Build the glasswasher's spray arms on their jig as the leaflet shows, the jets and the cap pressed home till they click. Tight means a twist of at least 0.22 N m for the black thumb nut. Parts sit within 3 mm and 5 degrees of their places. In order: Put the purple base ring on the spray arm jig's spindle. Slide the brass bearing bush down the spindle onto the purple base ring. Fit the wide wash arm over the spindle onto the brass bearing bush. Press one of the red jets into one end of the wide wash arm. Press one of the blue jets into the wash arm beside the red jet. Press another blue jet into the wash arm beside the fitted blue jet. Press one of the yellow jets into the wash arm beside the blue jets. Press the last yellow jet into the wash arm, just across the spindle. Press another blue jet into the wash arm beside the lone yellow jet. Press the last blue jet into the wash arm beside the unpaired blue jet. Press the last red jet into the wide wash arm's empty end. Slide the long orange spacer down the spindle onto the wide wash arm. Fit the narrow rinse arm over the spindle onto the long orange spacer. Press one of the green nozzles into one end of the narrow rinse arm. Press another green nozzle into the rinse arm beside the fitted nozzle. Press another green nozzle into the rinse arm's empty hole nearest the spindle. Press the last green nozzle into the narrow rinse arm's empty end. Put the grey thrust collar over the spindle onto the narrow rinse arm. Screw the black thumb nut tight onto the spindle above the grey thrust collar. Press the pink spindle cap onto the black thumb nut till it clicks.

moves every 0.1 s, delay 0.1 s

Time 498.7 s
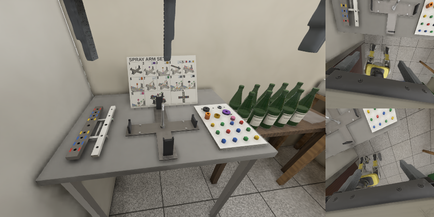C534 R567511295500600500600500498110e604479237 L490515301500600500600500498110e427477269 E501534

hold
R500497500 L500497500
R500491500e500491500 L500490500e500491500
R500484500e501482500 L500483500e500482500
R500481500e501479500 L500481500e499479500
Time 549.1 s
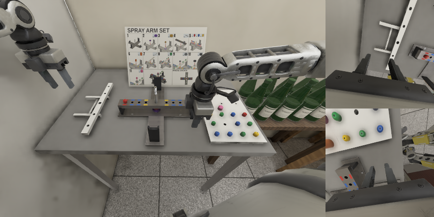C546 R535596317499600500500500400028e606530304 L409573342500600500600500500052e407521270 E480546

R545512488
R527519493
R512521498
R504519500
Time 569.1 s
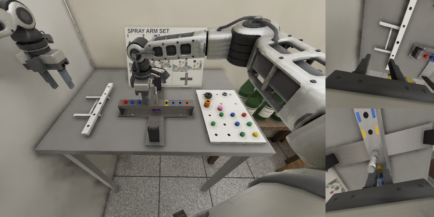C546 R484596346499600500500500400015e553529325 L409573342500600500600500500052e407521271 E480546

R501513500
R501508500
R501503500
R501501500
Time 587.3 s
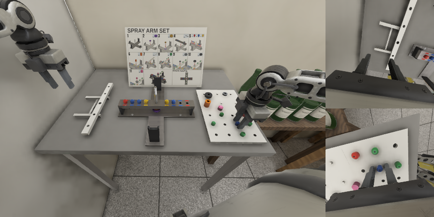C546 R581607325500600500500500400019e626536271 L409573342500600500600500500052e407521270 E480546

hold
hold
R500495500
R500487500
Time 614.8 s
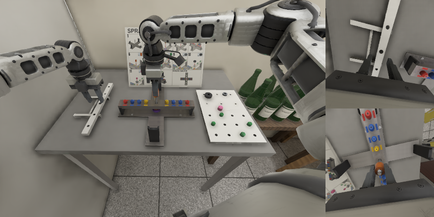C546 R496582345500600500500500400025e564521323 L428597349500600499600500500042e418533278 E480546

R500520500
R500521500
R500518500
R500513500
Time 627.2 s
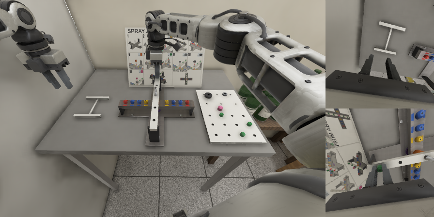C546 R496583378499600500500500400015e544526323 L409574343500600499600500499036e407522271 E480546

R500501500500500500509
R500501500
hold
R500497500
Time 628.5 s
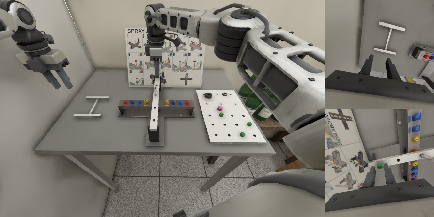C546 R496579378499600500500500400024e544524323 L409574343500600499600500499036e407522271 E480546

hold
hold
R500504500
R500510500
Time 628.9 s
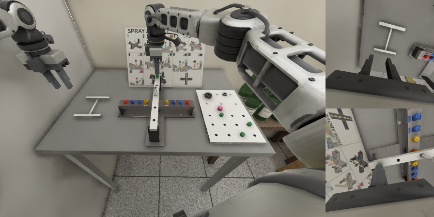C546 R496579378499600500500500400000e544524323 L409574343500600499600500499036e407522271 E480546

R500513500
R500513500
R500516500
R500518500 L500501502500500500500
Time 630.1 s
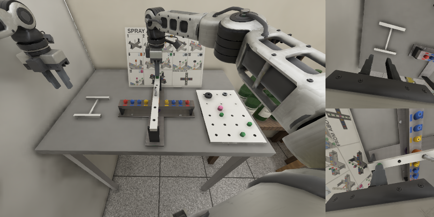C546 R496582378499600500500500400000e544526323 L409574343500600500600500499036e407521271 E480546

R506483497
R520489489
R534503480
R546512475
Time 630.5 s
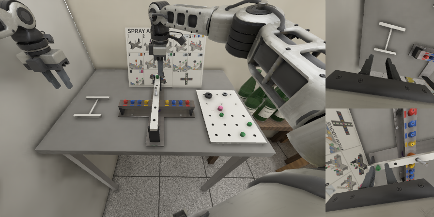C546 R504578373500600500500500400028e557522324 L409574343500600500600500499036e407521271 E480546

R551516472
R553517469e564502484
R554517469e558502480
R554518469
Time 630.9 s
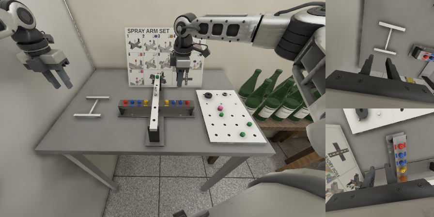C546 R524584362499600501500501400028e578523320 L409574343500600500600500499036e407521271 E480546

R555518469
R555518469
R554517469
R553517470
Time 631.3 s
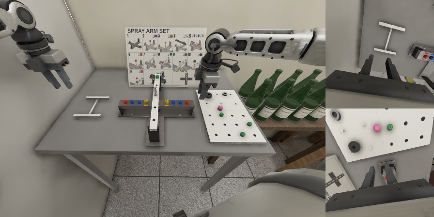C546 R550593347499600500499500400028e607528303 L409573343500600500600500499036e407521271 E480546

R552517471
R540520477
R524523486
R511523494
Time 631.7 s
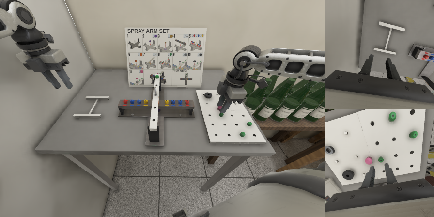C546 R566600338499600500499500400028e617532290 L409573343500600500600500499036e407521271 E480546

R504520498
R501513500
hold
hold
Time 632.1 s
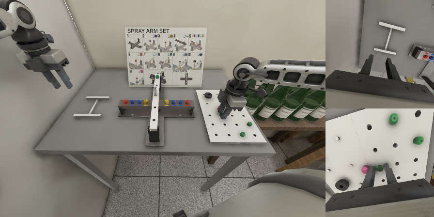C546 R568607337499600500500500400028e618533289 L409573343500600500600500499036e407521271 E480546

R499500500500500500472
hold
hold
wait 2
R500494500
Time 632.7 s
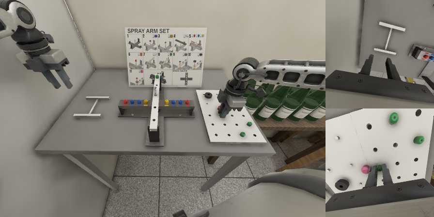C546 R568607337499600500500500400015e618533289 L409573343500600500600500499036e407521271 E480546

R500485500
R494473502
R485463505
R470465511e484488523
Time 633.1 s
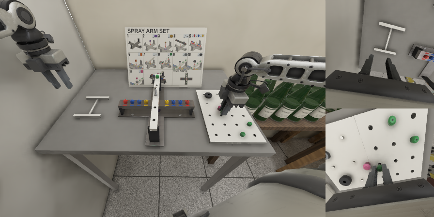C546 R567601338499600500500500400015e619533288 L409573343500600500600500499036e407521271 E480546

R454477517e471485538
R444485521e460484545
R440488522
R440487521
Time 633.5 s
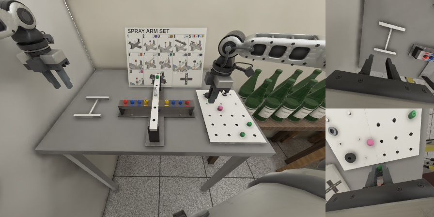C546 R549589344500600499500499400015e607527302 L409574343500600500600500499036e407521271 E480546

R441488520
R441487521
R441487521
R443488521
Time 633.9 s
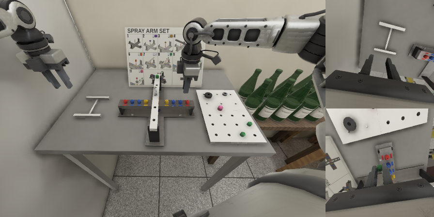C546 R524584353500600499499499400015e586523317 L409573343500600500600500499036e407521271 E480546

R445489520e442493514
R455491516
R468493511501499500500
R483496507
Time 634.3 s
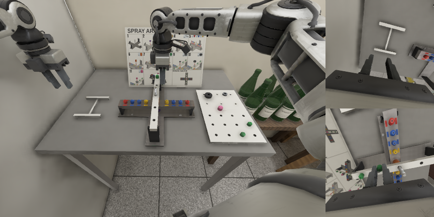C546 R501579361500600499499499400015e562520323 L409574343500600500600500499036e407521271 E480546

R494498503
hold
hold
R500501500
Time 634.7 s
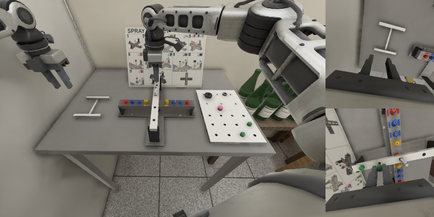C546 R496578362500600500500500400015e557520323 L409574343500600500600500499036e407521271 E480546

R500506501
R500511501
R500512500
R500511500
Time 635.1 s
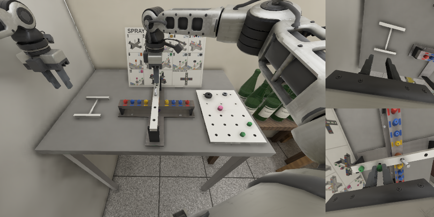C546 R496581363500600500500500400015e557522324 L409574343500600500600500499036e407521271 E480546

R500510500
R501509500
R501509500
hold
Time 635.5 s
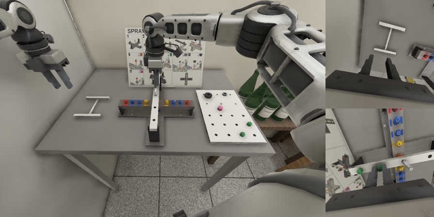C546 R496583363499600500500500400015e557523324 L409573343500600500600500499036e407521271 E480546

R501505500
R501502500
hold
L500500500
hold
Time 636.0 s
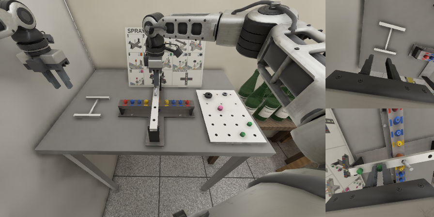C546 R496583363499600500500500400015e557523324 L409574343500600500600500499036e407521271 E480546

hold
R500502500500500500510
R500502500500500500509
hold
hold
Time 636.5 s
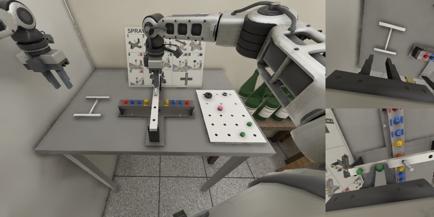C546 R496584363499600500500500400024e557523324 L409574343500600500600500499036e407521271 E480546

R501498500
R501495500
R500491500
R499489500
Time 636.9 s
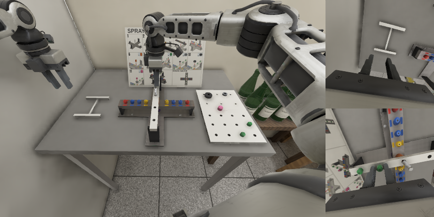C546 R496582363499600500500500400024e557523324 L409574343500600500600500499036e407521271 E480546

R499490500
R500494500500500499500
hold
hold
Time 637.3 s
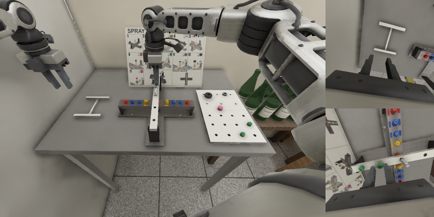C546 R496579363500600500500500400024e556521323 L409574343500600500600500499036e407521271 E480546

hold
R500500500500500500476
hold
hold
hold
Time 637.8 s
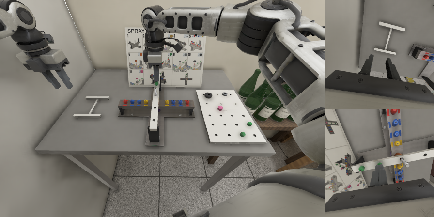C546 R496579363500600500500500400000e556521323 L409574343500600500600500499036e407521271 E480546

R500504500
R500510500
R500513500
R500513500
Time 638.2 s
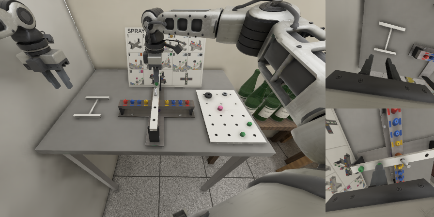C546 R496580363500600501500501400000e556522324 L409573343500600500600500499036e407521271 E480546

R500516500
R501518500
R501518500
R500515500
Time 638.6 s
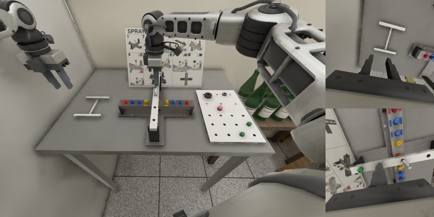C546 R496582363500600501500501400000e556523324 L409574343500600500600500499036e407522271 E480546

R500511500
R500505500
R500501500
hold
hold
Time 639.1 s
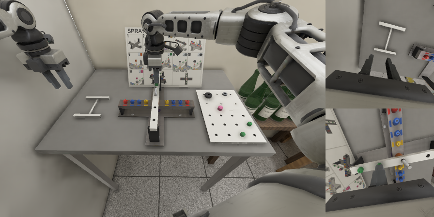C546 R496581363500600500500500400000e556522324 L409574343500600500600500499036e407521271 E480546

R502490499500500500528
R507483496
R524489486
R542503475
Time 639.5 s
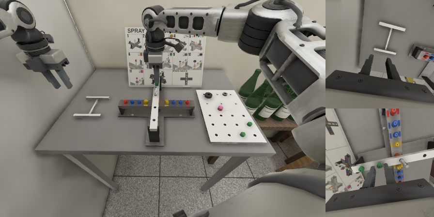C546 R497578362500600500500500400028e558520323 L409574343500600500600500499036e407521271 E480546

R553511470
R555515467e561502481
R555516466
R554515466
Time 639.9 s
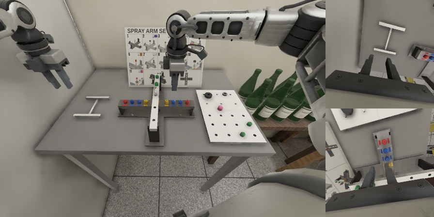C546 R520582348500600501500501400028e588521315 L409574343500600500600500499036e407521271 E480546

R555515467
R555516467
R555516467
R555515467
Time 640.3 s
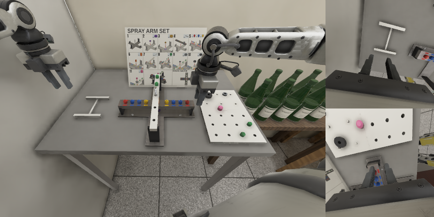C546 R544588334500600501500501400028e611528299 L409574343500600500600500499036e407521271 E480546

R555515467
R555515467
R553515467
R549515470e519519435
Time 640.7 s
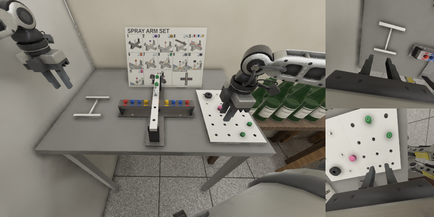C546 R565594322500600500500500400028e623534280 L409574343500600500600500499036e407521271 E480546

R535519479e510513454
R519523489
R508523495
R503518499
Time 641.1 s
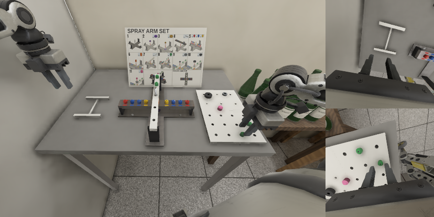C546 R580602313500600500500500400028e628539260 L409573343500600500600500499036e407521271 E480546

R500509500
R500503500
hold
hold
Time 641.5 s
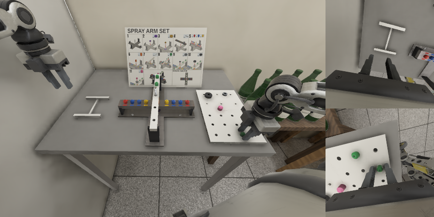C546 R581607312500600500500500400028e628538260 L409574343500600500600500499036e407521271 E480546

R500500500500501500472
hold
hold
hold
R500495500
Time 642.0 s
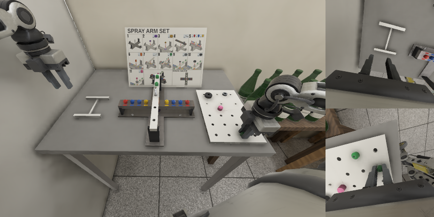C546 R581607312500600500499500400015e628538260 L409574343500600500600500499036e407521271 E480546

R499487500
R491481502
R476478505
R461479508
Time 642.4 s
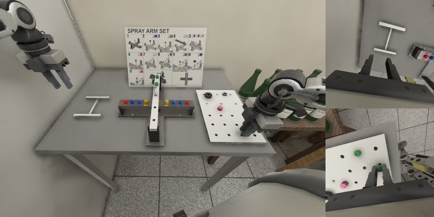C546 R579602313500600500499500400015e628538260 L409574343500600500600500499036e407521271 E480546

R450482510
R444485510
R443486510
R443486511500500501500e465479556
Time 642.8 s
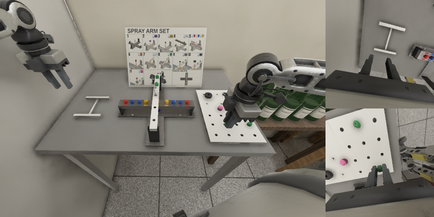C546 R559594316501600500499500400015e622533282 L409574343500600500600500499036e407521271 E480546

R443485511
R443485511
R443486510
R443485511
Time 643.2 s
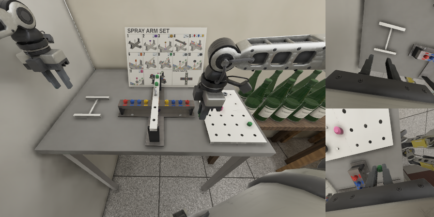C546 R535588321501600500499500400015e604525305 L409573343500600500600500499036e407521271 E480546

R443485511
R445486510
R448487510e451487517
R457489508
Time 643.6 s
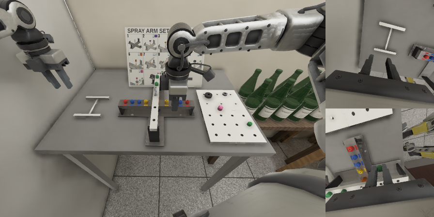C546 R510582325501600500499500400015e582519318 L409573343500600500600500499036e407521271 E480546

R469492506
R482496503
hold
hold
